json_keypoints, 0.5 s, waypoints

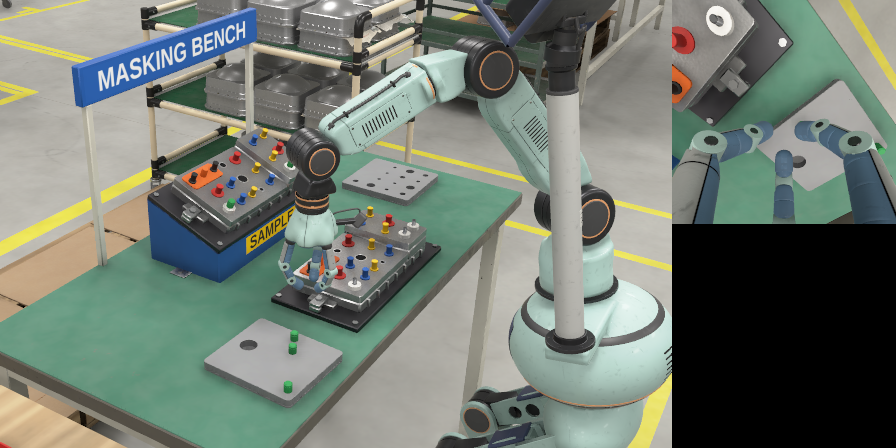R 316 419 123, -1 -1 -100, -28 96 0, 25, tips 0 -21 147, 18 10 146, -18 10 146. Base. Camera -379 1573 949, 43 -77 -46, -86 -51 4
{"arm": {"points": [316.7, 419.6, 242.9, 322.3, 397.1, 123.0, 309.6, 440.5, 122.8], "thumb": [0.0, -20.5, 146.8], "index": [17.7, 10.1, 146.2], "middle": [-18.2, 10.5, 146.3]}, "base": [0.0, 0.0, 0.000]}

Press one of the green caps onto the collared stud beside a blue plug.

{"arm": {"points": [320.5, 465.0, 189.5, 326.6, 443.4, 69.4, 313.0, 487.1, 69.6], "thumb": [0.0, -20.8, 146.9], "index": [18.1, 10.2, 146.4], "middle": [-18.5, 10.6, 146.4]}, "base": [-0.1, 0.2, 0.000]}
